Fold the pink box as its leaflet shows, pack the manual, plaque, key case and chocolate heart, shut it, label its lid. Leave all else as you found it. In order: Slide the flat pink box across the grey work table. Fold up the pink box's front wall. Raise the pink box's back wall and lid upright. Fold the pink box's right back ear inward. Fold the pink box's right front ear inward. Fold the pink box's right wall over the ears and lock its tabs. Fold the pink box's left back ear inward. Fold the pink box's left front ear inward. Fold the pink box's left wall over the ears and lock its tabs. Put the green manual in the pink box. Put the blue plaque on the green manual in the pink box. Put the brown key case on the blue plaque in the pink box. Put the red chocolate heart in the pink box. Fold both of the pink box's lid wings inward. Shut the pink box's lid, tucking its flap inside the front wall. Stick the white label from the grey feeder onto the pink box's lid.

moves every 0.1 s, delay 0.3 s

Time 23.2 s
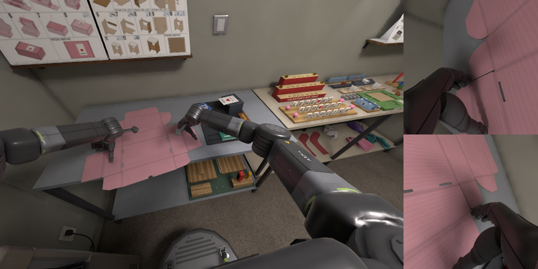C547 R484638385521597510428508569096t515488623i521606624m504606625r487607622l472604602e560580323 L385638352472589465568493427091t515506624i522400625m504401625r488400622l472400605e388552286 E488544

R510499470499506500500 L505500490499506500500i500504501
R507500477499504500500 L504500491499505499500
R504499487i500497501
R502498495i500496501 L501498497
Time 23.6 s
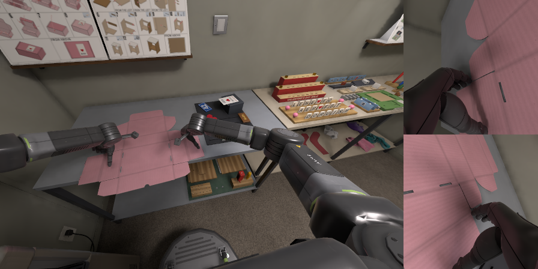C547 R488638372521597508435508575096t515488623i521606624m504606625r487607622l472604602e567583321 L386638348469589467561492422090t515506624i522401625m504401625r488400622l472400605e385551283 E488544

R501486500i500494502 L500486500i500503500
R501475499500500500500i500494502 L501473501500502500500
R496474484503500504500i500500501 L507472502500508498500i499499500e494482492
R491484465506500508500i500504499e512504496 L515483501499515496500i500497500
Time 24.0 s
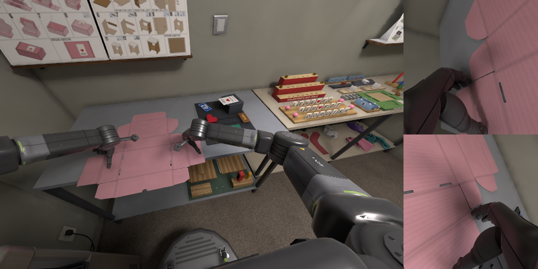C547 R489638366521598506438508578096t515488623i521604624m504606625r487607622l472604602e570584320 L387637346468589468558491419089t515506624i522402626m504401625r488400622l472400605e383550281 E488544

R487494451508500511500e512514491 L520493501499519494500i500497500
R485498448509500512500i500503499e509520488 L522497502499520494500
R484501447509500513500e505525485 L522498502499520494500
R484502446509500513500 L521498502499520494500
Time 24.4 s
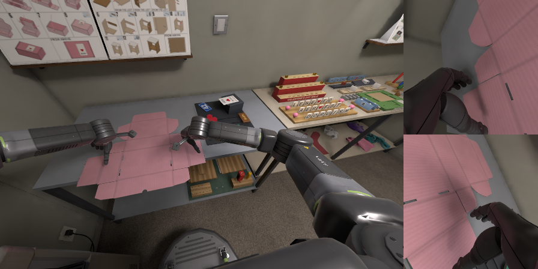C547 R487629358514598512437500578096t515488623i521604625m504606625r487607622l472604602e574584319 L390629347467590472546489412090t515506624i521402626m504401625r488400622l472400605e381544278 E488544

R485502446509500513500 L521498501500520494500
R484502445509500513500 L522498501500521493500
R484502446509499512500e490530480 L521498501500520494500
R484502446509499512500e487530479 L520499501499520494500
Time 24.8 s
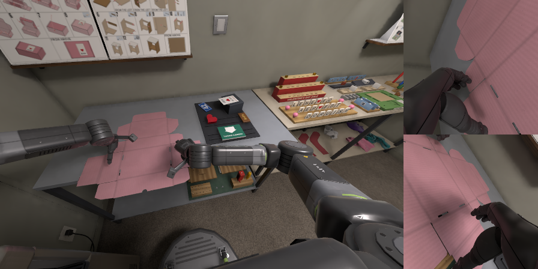C547 R479630338497597524439479577096t515488623i521606624m504606625r487607622l472604602e575595313 L398629349468592479519485403090t515506624i521401626m504401625r488400622l472400605e379544275 E488544

R485502446509500512500e485530476 L521499502499520494500
R485502447509500513500e483531472 L521498502499520494500
R484502446510500513500e481530470 L521498502500520494500
R485502450509500512500e481527471 L520498501500520494500
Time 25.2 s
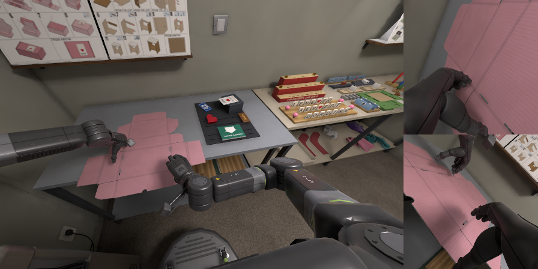C547 R472630317481591536444460572096t515488623i521606624m504606625r487607622l472604602e570607304 L406629350471595487490483402090t515506624i521401626m504401625r488400622l472400605e377544274 E488544

R491500467506500508500e487516481 L520498501499520493500
R497500486 L521498502499520493500
L522499503499520494500
L522499503499520494500
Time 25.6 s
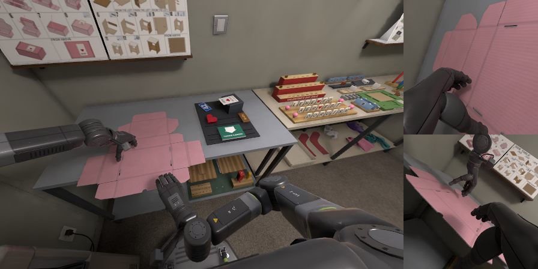C547 R465631298467582547452443567096t515488623i521606624m504606625r487607622l472604602e563617294 L414629351476597493463485408090t515506624i521401626m504401625r488400622l472400605e377544273 E488544

L521499502499520494500
L520498502500521494500
L520498502500521494500
L521499502500520494500
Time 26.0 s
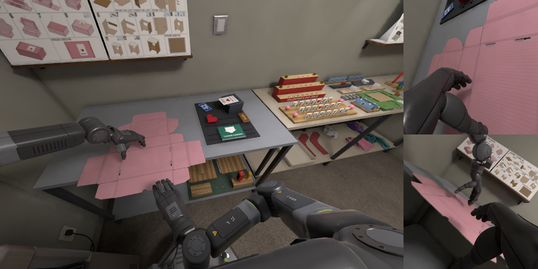C547 R465631297466581548453441566096t515488623i521606624m504606625r487607622l472604602e563618293 L423629352484599497438487422090t515506624i521401626m504401625r488400622l472400605e378547275 E488544

L521499502499520494500
L520499503499520494500
L521498503499521494500e512514513
L519499502500519495500
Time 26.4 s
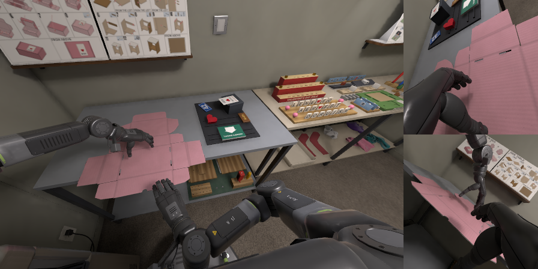C547 R465631297466581548453441566096t515488623i521606624m504606625r487607622l472604602e563618294 L431629353491600500418493442090t515506624i521401626m504401625r488400622l472400605e380553278 E488544

L514499501500513496500
hold
hold
hold
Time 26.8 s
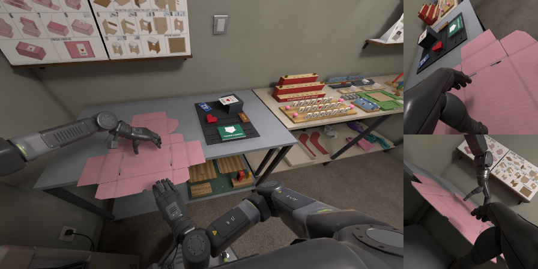C547 R465631297466581548453441566096t515488623i521606624m504606625r487607622l472604602e563618293 L439628354499600500406499466090t515506624i521401626m504401625r488400622l472400605e384558282 E488544

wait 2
R502499499 L500499500
L500499500500500501500
L500499500
R501499500
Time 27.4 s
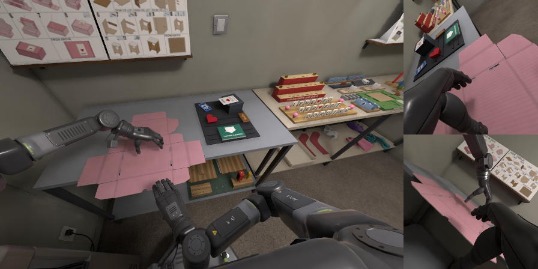C547 R465631297466581548453441566096t515488623i521606624m504606625r487607622l472604602e563618294 L439628354500600500405500468090t515506624i521401626m504401625r488400622l472400605e384559282 E488544

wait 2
R493513500506500504500t500505501i500491501m500494500r500494500l500496502 L501512499
R485527500513501509500t500511501i500485501m500488500r500489500l500492504 L500524499500499499500
R481538498517501512500t500512501i500485501m500487500r500488500l500492504e488511484 L500526499
R482538497517501512500t500513500i500488500m500488500r500488500e482511485 L500517499
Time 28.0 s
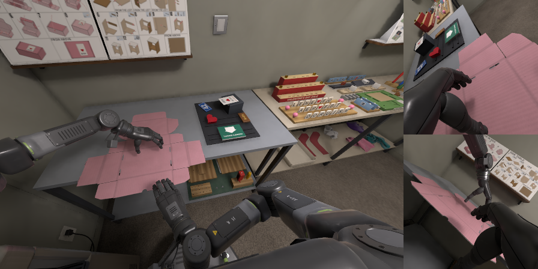C547 R465631297465581548453441566096t515488623i521605624m504606625r487607622l472604602e563618293 L439629354500600500405500468090t515506624i521401626m504401625r488400622l472400605e385559282 E488544

R483537497517501512500t500512500i500488500m500488500r500488500l501494503e478511484 L501512499
R483538497516501512500t500512500i500490500m500488500r500488500l501491503e473512480 L501511499
R483536499515500510500t500506500i500495500m500495500r500490500l500489502e469509480 L501506500
R484535505512500508500t500505500i500498500m500495500r500495500l500492501
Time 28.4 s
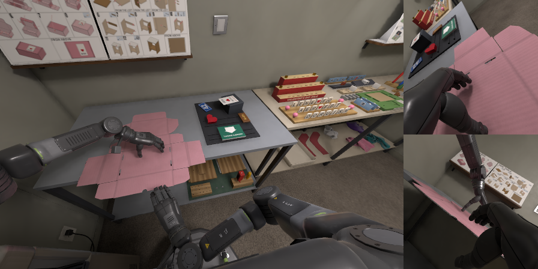C547 R458643297457565563463424553075t515501624i521589626m504592625r488594622l472596606e559621288 L439637354501600500405501467090t515506624i521401626m504401625r488400622l472400605e386564282 E488544

R486527515507500505500t500499500m501500500r500497500l500495500
R490515522t500507500i500496500m500498500l500497500 Lm499498501
R494494519497500498500t500501500i500499500m500498500
R498475511493500496500t500505500i500497500
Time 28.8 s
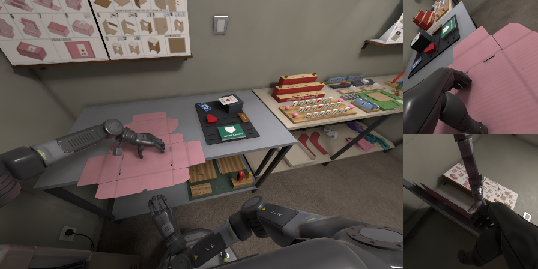C547 R451657298450544575475410536055t515511624i521580625m504583625r488581622l472585609e547625281 L439639355501600501406502467090t515506624i521401626m505402625r488400622l472400605e386565283 E488544

R500461507491501493500t499500500i500502500e517491522 Lt500499501
R500456506489501492500e516490522 Lm499497502
R498454512487500491500t500499500e512489522 Lm499497501
R497455518486500491500r500503500e508488522 Lt500498500
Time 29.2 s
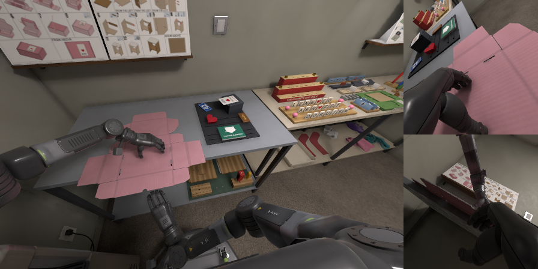C547 R448655304450547573474412539049t515515624i521577626m504580625r488579622l472582609e548623285 L439639355502600501405502467090t515506624i521401626m504402625r488400622l472400605e386565283 E488544

R495460526486500490500r499504500e502485523 Lt502497501i500501500m501500500
R493467532487500491500r499505500e497483524 Lt502492502i500504501m501502500
R492475537488499492500m500502501r499506500e495482524 Lt502486502i499507501m501504500
R492485539490499492500m500501500e495482523 Lt502488502i499505501
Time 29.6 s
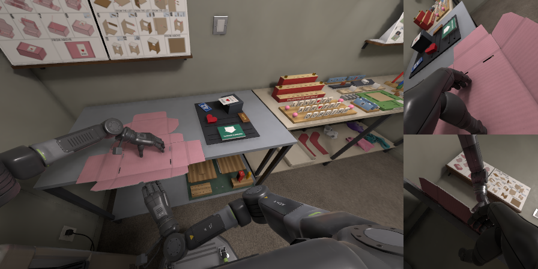C547 R447639308457564564464423553050t515514624i521579625m504578625r488577621l472582609e551619294 L439638355501600501406502467091t513506624i521401626m503401626r488400622l472400605e386565283 E488544

R492495541491500493500r500507500e495483520 L500507497t502488502i500504501
R493503539492500495500r500506500l500501500e495486516 Lt502491501i500502500
R496506527495500497500r500507501 Lt502494501i500501500m501502501
R499502512r500508501 Lt502495501
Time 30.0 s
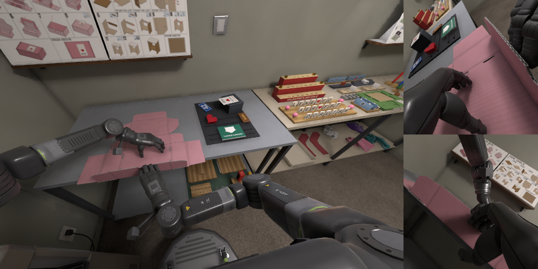C547 R444631321465578552456437564051t515514624i521579625m504580625r487577621l473581609e549612302 L439638355501600501406501467085t513503625i521405626m504401625r488400622l472400605e386565283 E488544

R503495495500500500500r499508501 Lt502496501i501500500
R505487485501501501500 Lt502498501i500499500m500501501
R506484478502501501500 Lt501499500
R508481478501501502500r500502501e500502497 Li500498499
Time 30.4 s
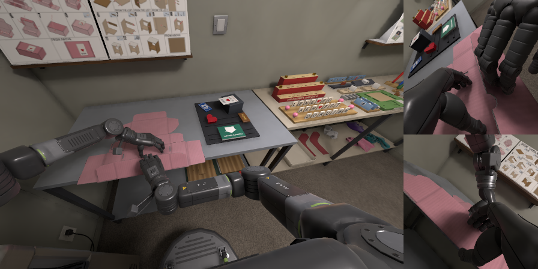C547 R443632329468582548454442567051t515514624i521579625m504580625r488580621l472582609e548610304 L439638355501600501406501467085t514503625i521405626m504401625r488400622l472400605e386565283 E488544

R516470485496502506500r500501501e508499501 Lt501497501i500500499
R524460496491503510500r500500501e518497504 Lt502496501i500501500
R529461506487505513500r500496500e525497504 Lt502497500i500500501
R530470513486505514500r500495499e528497502 Lt502499500i500499500
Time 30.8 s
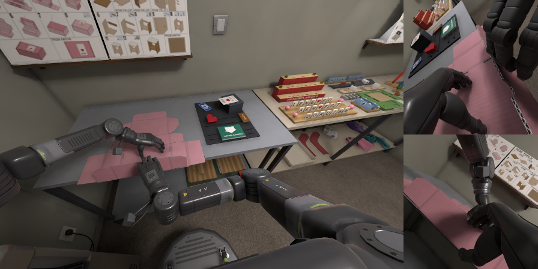C547 R445625321466580549456440567050t515514624i521579625m504580625r487585622l473582609e549611303 L439638355501600501406501467086t513503625i521404626m504402625r488400622l472400605e386565283 E488544

R528483520486505514500e532498500
R527491524486505514500e535498498 L500506498499500501500
R527495527486505514500 Lt501499500i500499500
R527495527486505514500 L500504497t501500500i500499500m500499500
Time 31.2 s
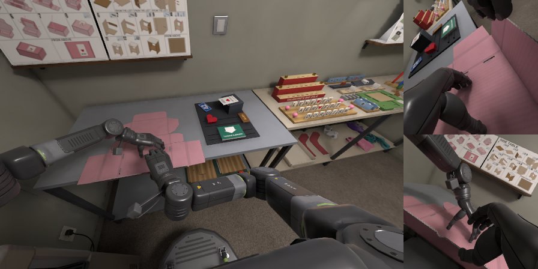C547 R454613322456581540469445577050t515514624i521579625m504580625r487582622l473582609e557610304 L439639355501600501406501467086t514504625i521404626m504402625r488400622l472400605e386565283 E488544

R527496528486505514500 L502496496499498501500i500499500
R527496528486505514500 L504488495499495501500i500499500
R527496527487505514500e532491495 L509486493499489500500t501501500e492482495
R527496526487505514500 L513491490500484500500t501502499i500498499
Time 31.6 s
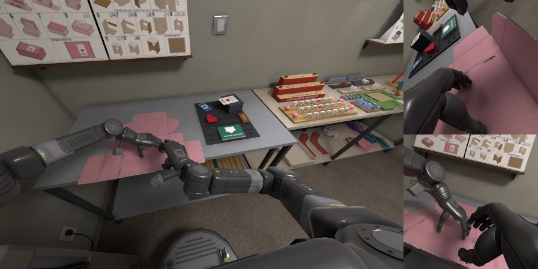C547 R465610333441577526485458590050t515514624i521579625m504580625r487580621l473582609e574609301 L439638355501600501406501467087t513504625i521403626m504402625r488400622l472400605e386565282 E488544

R527496525487505514500 L515497488500480500500
R526497526486505513500 L516498489500479501500i500499500
R522498527486505513500 L515498489500479500500
R517500528486505513500 L515498489500480500500e503475504
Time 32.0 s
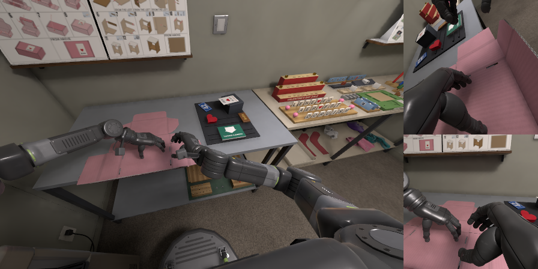C547 R475608343429568517498474596050t515514624i521579625m504580625r487580621l473582609e586605299 L442635351500600500412500452089t515505625i521401625m504401625r488400622l472400605e382558280 E488544

R510502528487505513500 L515499488500481499500e502487502
R503503529487505513500 L516499488500481500500e501500501
R499505530487505514500 L514501489500481500500e499512499
R497506531487506514500 L512503491500482500500
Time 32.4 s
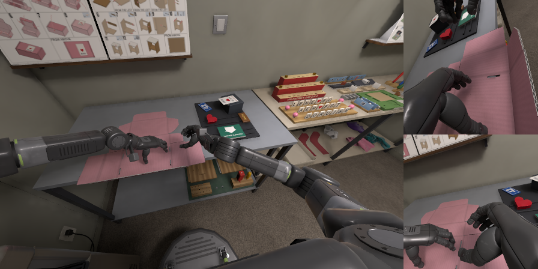C547 R482608353418557510508493599050t515514624i521579625m504580625r487580621l473582609e591603297 L448635347500600500429500430090t515506624i521401626m504401625r488400622l472400605e383549281 E488544

R497506531487506514500 L508506495500487499500
R496506530486505513500e487499509 L504509497
R497506531486505513500e487497510 L501508499
R497506532486505514500e486497510
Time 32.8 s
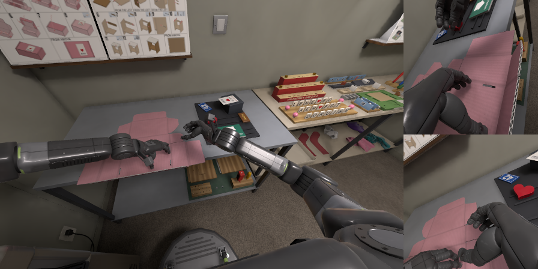C547 R482609366409542507514513598050t515514624i521579625m504580625r487580621l473582609e588604299 L453636343500600500447500415090t515506624i521401626m504401625r488400622l472400605e383554281 E488544

R496507531486505514500e484499510
R496506531487505514500e484498511
R496506530487506513500e483497511 Lm500499501
R496506530486506513500 Lm500498501
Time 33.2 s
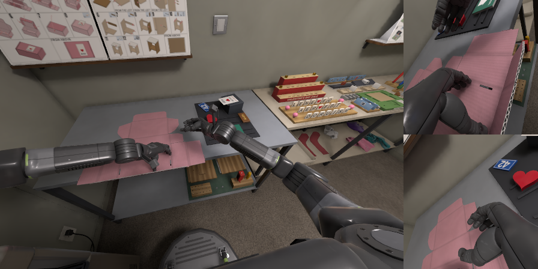C547 R480612376404528507516532594050t515514624i521579625m504580625r487580621l473582609e584603302 L453638343501600500450500413090t515506624i521401626m504402625r488400622l472400605e383556281 E488544

R496507530486505513500
R496507530486505514500 Lm500498500
R497506531486506514500
R496506531486506514500 Lm500497500
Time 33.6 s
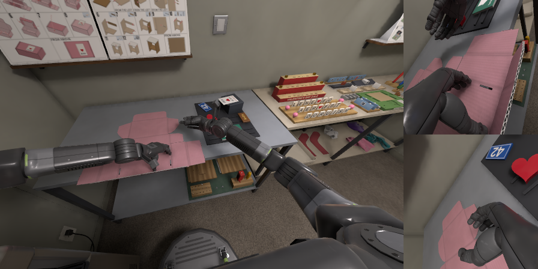C547 R478614391401508511513554583050t515514624i521579625m504580625r487580621l473582609e575601308 L453638343501600500450501413090t515506624i521401626m504402626r488400622l472400605e383556281 E488544

R496506530487505513500
R496506529487505513500 Lm500497500
R497504520490504509500
R498501509
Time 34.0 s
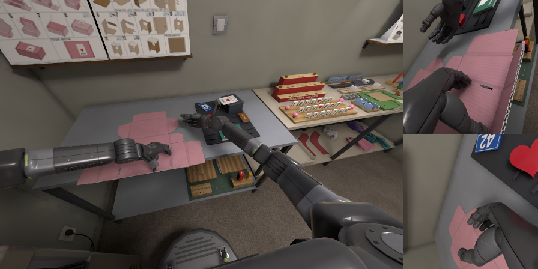C547 R477616403402492518507570571050t515514624i521579625m504580625r487580621l473582609e564600312 L453638343501600501450501413090t515506624i521401626m504402626r488400622l472400605e383556280 E488544

hold
R501499499500500500500
hold
hold
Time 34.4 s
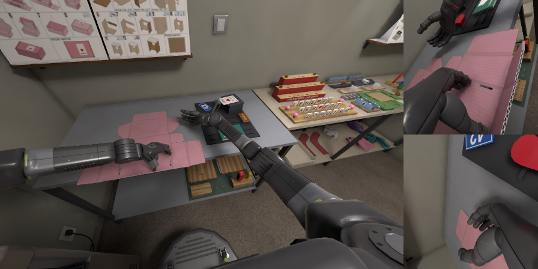C547 R476617410404484523502578563050t515514624i521579625m504580625r487580621l473582609e557599313 L454638343501600501450501414090t515506624i521401626m504401625r488400622l472400605e383556280 E488544

hold
hold
hold
R500498499
hold
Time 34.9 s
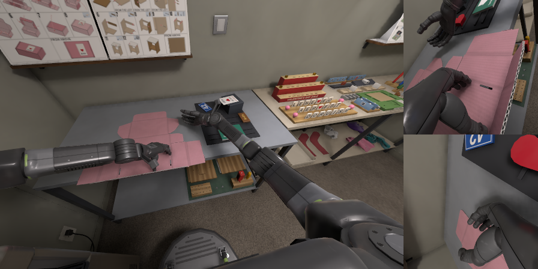C547 R476617410404484523502578563050t515514624i521579625m504580625r487580621l473582609e557599314 L453638343501600500450501413090t515506624i521401626m504401625r488400622l472400605e383556280 E488544

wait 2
L500500497505501502500m500498500
L500500494511502503500
L500499493515501504500m500500499
L500499493515500504500t500500501m500501500
L500500494514500503500m500502500
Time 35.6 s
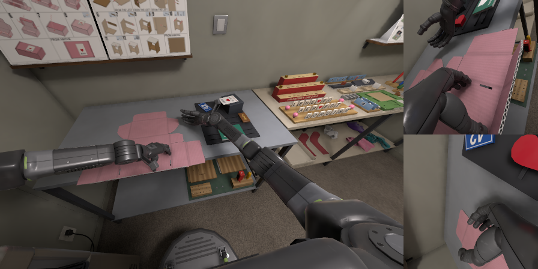C547 R476617410404484523501578563050t515514624i521579625m504580625r487580621l473582609e557599313 L453638342499600507449505414091t515506624i521401626m504399625r488400622l472400605e381559278 E488544

L500500495514500502500
L500501496513500502500
R498498499 L500501496512500503500t501503499
R488498499 L499501497508500502500t501503499
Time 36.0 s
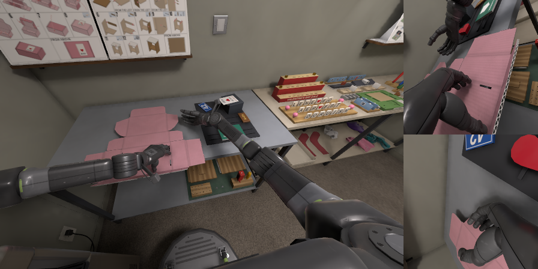C547 R476617410404484523502578563050t515514624i521579625m504580625r487580621l473582609e557599314 L453637341495596526448519417088t515504625i521401626m504400625r488400622l472400605e378567273 E488544

R477498499
R470498499500501501500 Lt501503499
R469499499 L499502499501500500500t501503499
R469500499 Lt500504499
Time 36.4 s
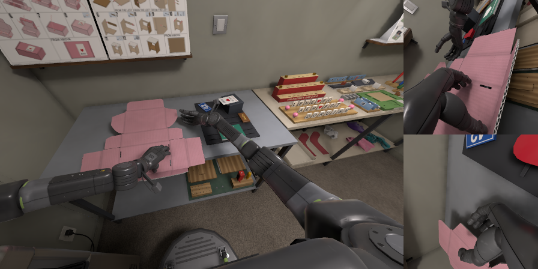C547 R471617410404483522501578563050t515514624i521579625m504580625r487580621l473582609e554598314 L453637341493593536447527419089t515504625i521401626m504401625r488400622l472400605e378572270 E488544

R470498499500501499500 L499501500500500500500
R481494497502499497500 L499501502496500499500e501492506
R492492495504496494500 L499502503491500498500t499499500e502485510
R501490494505494492500i500499500 L500501504489500497500t499498500
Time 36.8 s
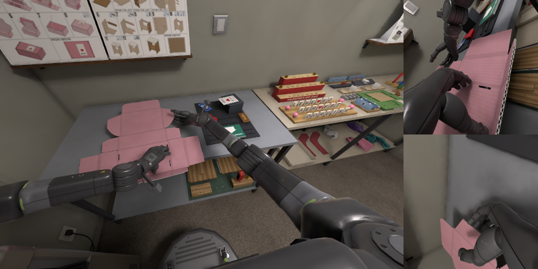C547 R459617411404483524502578563051t515514624i521580625m504580625r487580621l473582609e543596315 L454637341493593536447527419093t516509624i521401626m504401625r488400622l472400605e378572270 E488544

R502488493505494492500 L500501504488500497500t499497501
R501489492504494492500m500499500 L500502504488500497500t499496501
R501489492505494492500m500498500e513491507 L499503503487500498500t499495501
R500488492505494492500 L499504503487500498500t499495501
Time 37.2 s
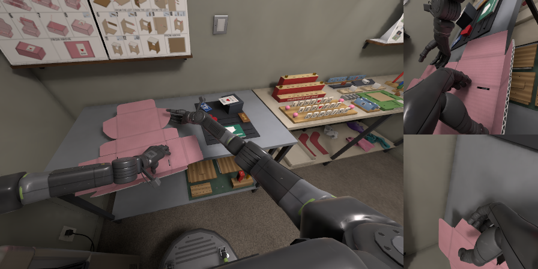C547 R457614408402491517505574567051t515514624i521580626m504581625r487580621l473582609e545593317 L453638342496597523448518416094t516510623i521401626m504401625r488400622l472400605e379566273 E488544

R501488493505494492500i499498500m500497500 L499504503487500498500t499495501m500498501
R500487493505494492500m500496500 L500505502489500498500
R501487492506493492500m501495499 L500505500492500499500
R502481484508491492500i500501500m501497499 L500504499
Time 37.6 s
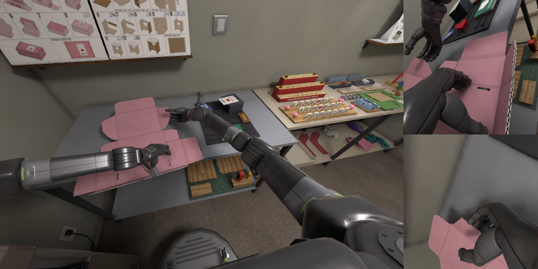C547 R457611405400501509507569572052t515514624i521579626m504582626r487580621l473582609e550590319 L453638343499600508449506414089t515506624i521401626m504402624r488400622l472400605e381559278 E488544

R506476475511488492500m500501500 L500504499498500500500m500497501
R507473469514487492500 Lm500497501
R508475466515487493500
R508478465515487493500
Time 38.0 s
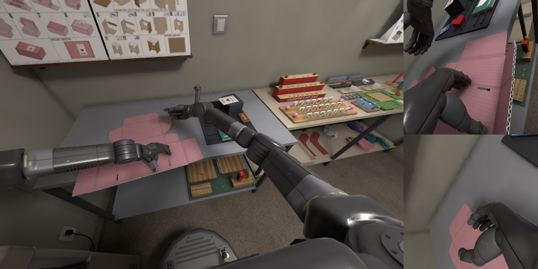C547 R458604399401512498506560580049t515514624i521579626m504578625r487580621l473582609e556587321 L453639343501600502449502414089t515505624i521401626m504401625r488400622l472400605e383556280 E488544

R508481463516487493500 Lt501499500
R508484461517488493500 Lm500496500
R509488458517489494500e530497494 Lt501499500
R510493456518491495500 Lm499496500
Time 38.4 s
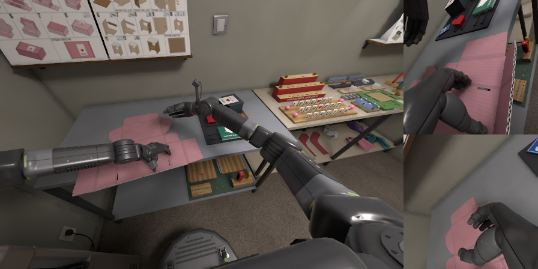C547 R461596385404525485497542591050t515514624i521579626m504579625r487580621l473582609e568586320 L453638343501600502449502414089t515505624i521401626m504402625r488400622l472400605e382556280 E488544

R510498453519492495500
R510504451519493496500 Lt501500501
R510508451519494497500 Lm499495501
R510512452520496498500
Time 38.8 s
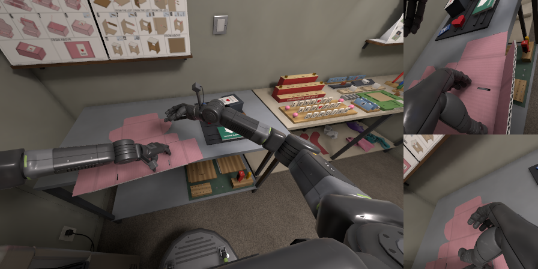C547 R464594368409537481488519597050t515514624i521579626m504579625r487580621l473582609e579587316 L453639343501600502449502414089t515505624i521401626m504402625r488400622l472400605e382556280 E488544

R509514455520497498500 L500504498
R505510470513498499500 Lm500494500
R501503490504499500500 Lt501500499
R497495515494500501500 Lt501501499
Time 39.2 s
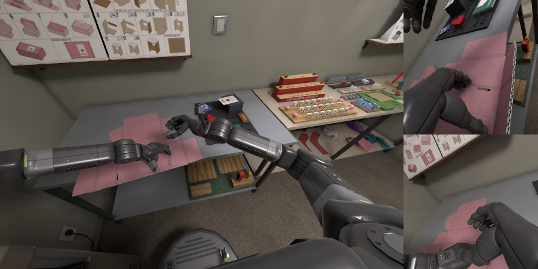C547 R468599350412545487482493598050t515514624i521579626m504579625r487580621l473582609e587597306 L453638343501600502449502414089t515505625i521401626m504402626r488400622l472400605e382556281 E488544

R494489531486501501500e491475524
R492486540483502502500e487469529 Lt501501499
R492486542482503502500e484472526
R493490541483504502500
